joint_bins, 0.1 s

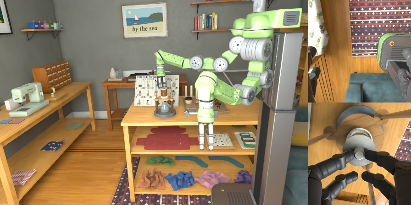R joints 20 38 42 24 130 134 3, 615 -397 238, 0 0 -100, -30 95 0, 13, tips 18 -15 146, 18 15 145, -18 10 143, -18 -10 143. L joints 48 -24 83 59 73 -163 115, 325 476 218, 1 0 -100, 0 -100 0, 126, tips 18 74 147, 18 -74 147, -18 -74 147, -18 74 147. Torso joints 757. Base. Camera 394 1386 685, 15 -94 -31, -99 -14 -5

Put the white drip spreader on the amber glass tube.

128 129 132 126 125 132 125 70 128 124 128 128 132 128 128 132 129 128 124 129 128 128 128 128 128 128 128 255 128 128 128 128 128 128 128 128 128 128 128 128 128 128 128 128
